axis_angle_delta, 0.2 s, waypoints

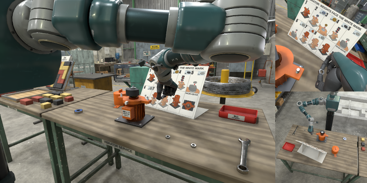R 513 -197 974, 2 21 -98, 100 -6 0, 4, tips 18 33 106, 18 59 108, 7 45 63, -10 42 56, -22 42 51. Base. Camera -140 -499 1190, 81 54 -23, 55 -83 -4

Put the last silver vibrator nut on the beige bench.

position: 0.4 -2.3 -4.6; rotation: 0.05 0.06 1.00 2.0; gripper: 0.0; thumb: 0.0 0.8 -0.4; index: 0.2 -1.1 -0.5; middle: 0.0 -0.1 0.1; ring: 0.0 0.0 0.0; little: 0.1 -0.1 0.1
base: 0.0 0.0 0.0
